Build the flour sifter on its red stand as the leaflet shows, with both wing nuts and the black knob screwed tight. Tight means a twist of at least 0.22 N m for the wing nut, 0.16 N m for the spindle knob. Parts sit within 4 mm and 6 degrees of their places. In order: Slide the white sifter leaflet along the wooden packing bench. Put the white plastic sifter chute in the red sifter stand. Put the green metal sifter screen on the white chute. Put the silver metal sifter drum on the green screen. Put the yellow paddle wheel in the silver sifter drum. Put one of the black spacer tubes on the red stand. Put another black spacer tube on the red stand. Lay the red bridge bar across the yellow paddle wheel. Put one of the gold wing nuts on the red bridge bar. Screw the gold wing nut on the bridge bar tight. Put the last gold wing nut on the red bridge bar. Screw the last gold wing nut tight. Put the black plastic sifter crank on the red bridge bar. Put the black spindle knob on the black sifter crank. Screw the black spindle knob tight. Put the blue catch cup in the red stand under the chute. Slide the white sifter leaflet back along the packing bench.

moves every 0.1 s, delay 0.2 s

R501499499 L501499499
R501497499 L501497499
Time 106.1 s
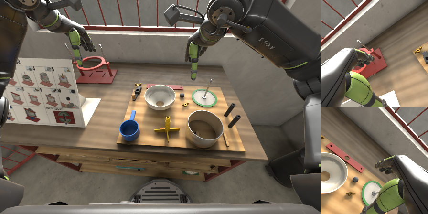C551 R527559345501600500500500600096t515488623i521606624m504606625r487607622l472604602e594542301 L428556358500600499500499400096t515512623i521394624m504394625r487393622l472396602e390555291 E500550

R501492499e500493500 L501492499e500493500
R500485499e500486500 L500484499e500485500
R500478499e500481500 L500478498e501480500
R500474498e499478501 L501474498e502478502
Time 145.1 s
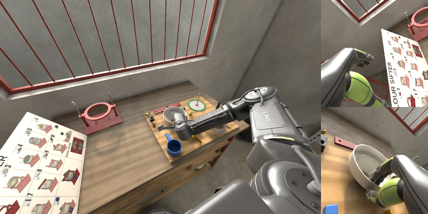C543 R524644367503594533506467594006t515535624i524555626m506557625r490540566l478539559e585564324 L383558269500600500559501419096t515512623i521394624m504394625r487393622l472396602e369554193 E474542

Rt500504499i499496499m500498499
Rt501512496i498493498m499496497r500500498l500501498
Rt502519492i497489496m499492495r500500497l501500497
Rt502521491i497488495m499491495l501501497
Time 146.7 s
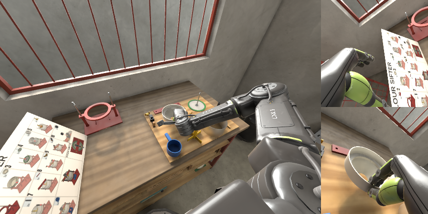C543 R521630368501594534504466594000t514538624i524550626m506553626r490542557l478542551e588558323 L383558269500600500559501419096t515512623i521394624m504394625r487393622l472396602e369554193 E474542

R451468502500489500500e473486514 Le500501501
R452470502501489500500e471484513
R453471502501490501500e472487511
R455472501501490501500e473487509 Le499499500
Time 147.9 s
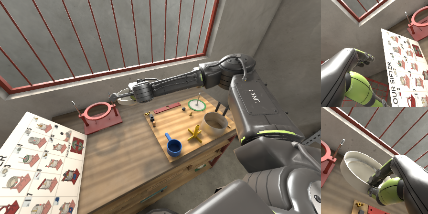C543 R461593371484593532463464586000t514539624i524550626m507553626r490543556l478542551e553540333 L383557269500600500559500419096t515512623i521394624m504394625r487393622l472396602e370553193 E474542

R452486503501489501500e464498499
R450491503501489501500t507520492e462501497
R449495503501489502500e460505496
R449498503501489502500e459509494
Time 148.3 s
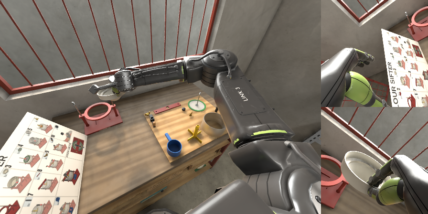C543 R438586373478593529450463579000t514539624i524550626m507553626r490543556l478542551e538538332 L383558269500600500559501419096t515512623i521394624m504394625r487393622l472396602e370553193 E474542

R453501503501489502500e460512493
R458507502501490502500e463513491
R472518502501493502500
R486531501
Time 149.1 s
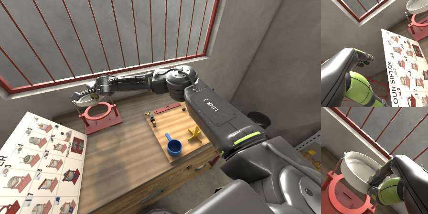C543 R413598375471592525437462567000t515539624i524550626m507553626r490543556l478542551e517549328 L383558269500600500559500419096t515512623i521394624m504394625r487393622l472396602e370553193 E474542

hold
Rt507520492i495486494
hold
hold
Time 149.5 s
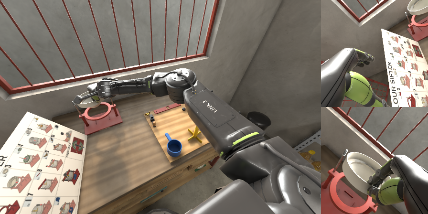C543 R413600375471592525437461567000t515539624i525551626m507553625r490543556l478542551e517551329 L383558269500600501559501419096t515512623i521394624m504394625r487393622l472396602e370553193 E474542

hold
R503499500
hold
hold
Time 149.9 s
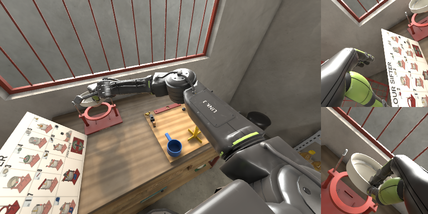C543 R413601375471592525437462567000t516539624i522552626m507552625r490543556l478542551e517551329 L383558269500600500559500419096t515512623i521394624m504394625r487393622l472396602e370553193 E474542

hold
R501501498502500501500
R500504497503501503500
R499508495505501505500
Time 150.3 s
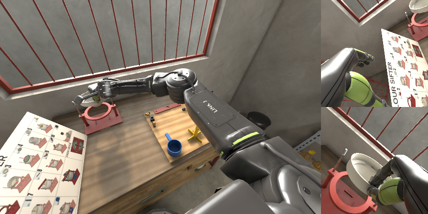C543 R413601375470592525437461567000t516539624i522552626m507552625r490543556l478542551e517551329 L383558269500600500559501419096t515512623i521394624m504394625r487393622l472396602e370553193 E474542

R499511495506501506500
R500517495505501505500e501519499
R500522496504500504500t505520492i498485494m499491495e498521498
R501527497e496523497
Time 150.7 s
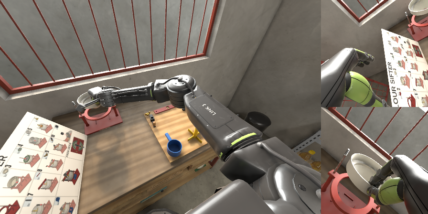C543 R412607373465588533441452565000t516539624i522552626m507552625r490543556l478542551e518559329 L383558269500600501559501419096t515512623i521394624m504394625r487393622l472396602e370553193 E474542

R502531498501500501500e495524496
R502527499
R502523499
R502515500
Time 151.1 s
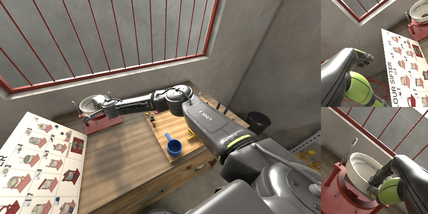C543 R412618373463586535442450564000t516539624i523552626m507552625r490543556l478542551e517565328 L383557269500600500559500419096t515512623i521394624m504394625r487393622l472396602e370553193 E474542

R502510499
R502505499
R501503499
R501502500
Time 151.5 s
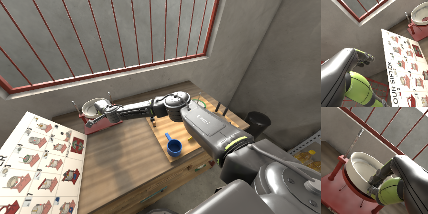C543 R412624373463586535442450564000t516539624i523552626m507552625r490543556l478542551e517571327 L383557269500600501559501419096t515512623i521394624m504394625r487393622l472396602e370553193 E474542

hold
hold
R502499499
Rt504520492i497486494
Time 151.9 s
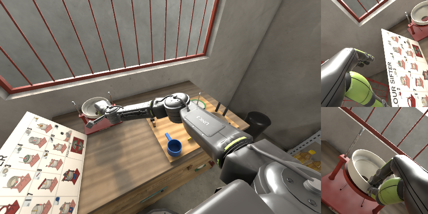C543 R412625373463586535442449564000t516539624i523552626m507552625r490543556l478542551e516572326 L383557269500600501559501419096t515512623i521394624m504394625r487393622l472396602e370553193 E474542

R502498499
R502494499
R502489499
R502485499
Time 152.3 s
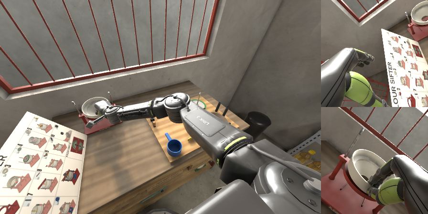C543 R412625373463586535442450564000t516539624i523552626m507552625r490543556l478542551e517572327 L383557269500600500559500419096t515512623i521394624m504394625r487393622l472396602e370553193 E474542

R501485499
R501490500
Rt503519492
hold
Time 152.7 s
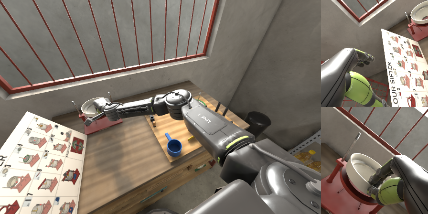C543 R412620373463586535442450564000t516539624i523552626m507552625r490543556l478542551e517569327 L383557269500600500559501419096t515512623i521394624m504394625r487393622l472396602e370553193 E474542

hold
hold
hold
R501498498
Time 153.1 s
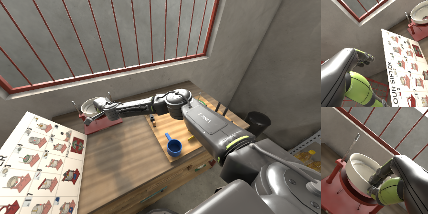C543 R412620373463586535442450564000t516539624i523552626m507552625r490543556l478542551e517569327 L383557269500600500559500419096t515512623i521394624m504394625r487393622l472396602e370553193 E474542

hold
R501498499
hold
hold
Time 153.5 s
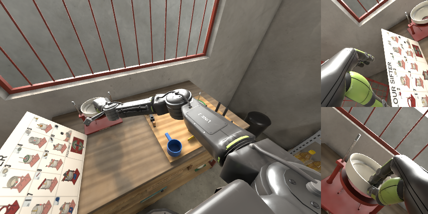C543 R412620373463586535442450564000t516539624i523552626m507552625r490543556l478542551e517569327 L383557269500600500559501419096t515512623i521394624m504394625r487393622l472396602e370553193 E474542

R500499502501501501500
R499501504
R500506502501501501500e494504496
R502511501
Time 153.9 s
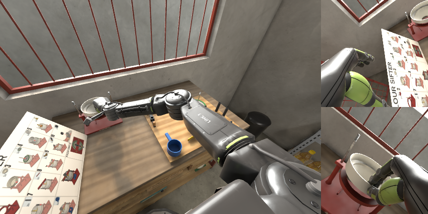C543 R412620374463586535443449564000t516539624i523552626m507552625r490543556l478542551e516570327 L383557269500600500559501419096t515512623i521394624m504394625r487393622l472396602e370553193 E474542

R503511500
R502509499
R501504499
R502503499
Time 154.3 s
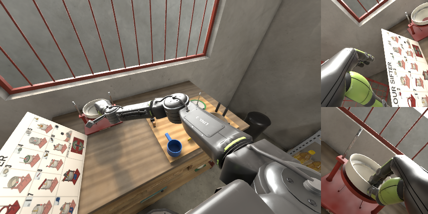C543 R412625374463586536443448564000t516539624i523552626m507552625r490543556l478542551e516572326 L383558269500600500559501419096t515512623i521394624m504394625r487393622l472396602e370553193 E474542

R502501499
hold
Rt502519493m498490494
R502499499
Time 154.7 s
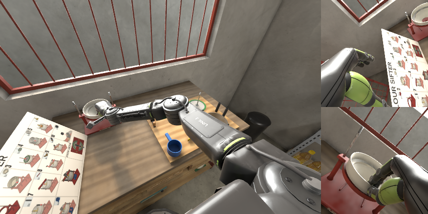C543 R412627374463585536443448564000t516539624i523552626m507552625r490543556l478542551e515574325 L383558269500600500559500419096t515512623i521394624m504394625r487393622l472396602e370553193 E474542

hold
R503499499m501491495
R503499498
R503499498
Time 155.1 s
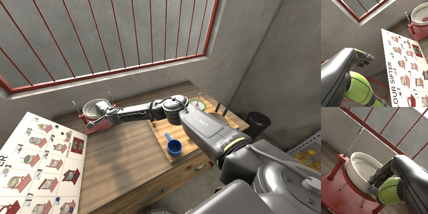C543 R412627374463585536443448564000t515539624i523552626m505552625r490543556l478542551e516574326 L383558269500600501559501419096t515512623i521394624m504394625r487393622l472396602e370553193 E474542

R503499497m498490494
hold
hold
hold
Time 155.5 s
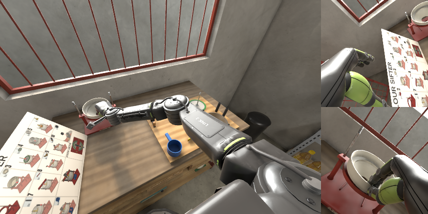C543 R412627373463585536443448564000t515539624i523552626m505552625r490543556l478542551e516574326 L383558269500600500559500419096t515512623i521394624m504394625r487393622l472396602e370553193 E474542

R502494499m501491495
R503489499
R503485499
R502485499
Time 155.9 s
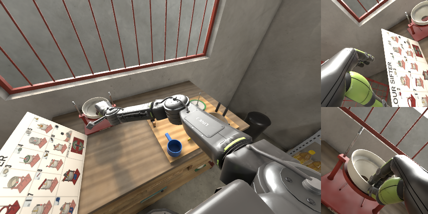C543 R412626373463585536443448564000t515539624i523552626m505552625r490543556l478542551e516574326 L383558269500600500559500419096t515512623i521394624m504394625r487393622l472396602e370553193 E474542

R501490499
R501495500
hold
hold
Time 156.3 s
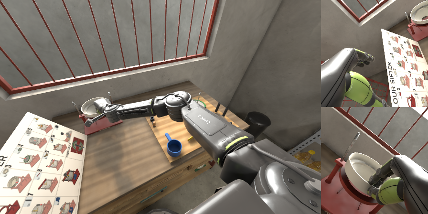C543 R412622373463586536443448564000t515539624i523552626m506553625r490543556l478542551e517571327 L383558269500600501559501419096t515512623i521394624m504394625r487393622l472396602e370553193 E474542

R500499501500501501500
R500500503499501501500
R501504502499501501500
R502508500e497505497
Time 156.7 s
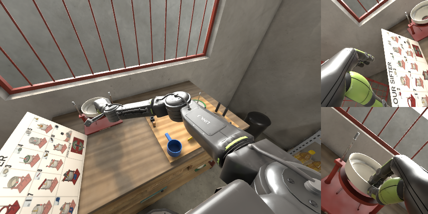C543 R412622374463586536444449565000t515539624i523552626m506553625r490543556l478542551e516571327 L383558269500600500559500419096t515512623i521394624m504394625r487393622l472396602e370553193 E474542

R502509499e496505497
R501506499
R501505499t502518493
R502503499
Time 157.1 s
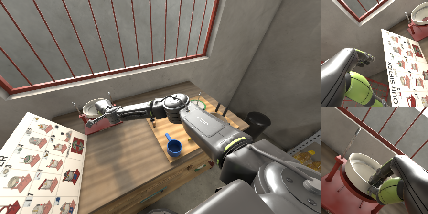C543 R412626374463586536444449565000t515539624i523552626m506553625r490543556l478542551e516573326 L383558269500600501559501419096t515512623i521394624m504394625r487393622l472396602e370553193 E474542

R502501499
hold
hold
R502499498
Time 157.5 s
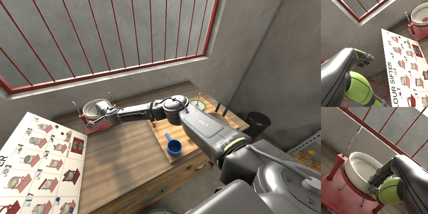C543 R412627374462586536445448565000t515539624i523552626m506553625r490543556l478542551e515574325 L383558269500600500559501419096t515512623i521394624m504394625r487393622l472396602e370553193 E474542

R503499498
R503499497
hold
R503499498
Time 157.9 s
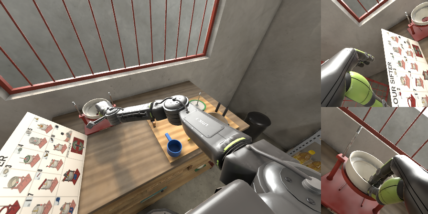C543 R412627374463586536445448565000t515539624i523552626m506553625r490543556l478542551e516574326 L383558269500600500559500419096t515512623i521394624m504394625r487393622l472396602e370553193 E474542

hold
hold
hold
R502494498
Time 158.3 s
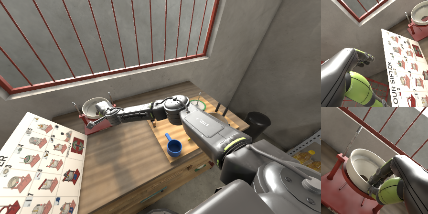C543 R413627374462586536445448565000t515539624i523552626m506553625r490543556l478542551e516574326 L383558269500600500559500419096t515512623i521394624m504394625r487393622l472396602e370553193 E474542

R502489498
R502485499
R502485500
R502490500
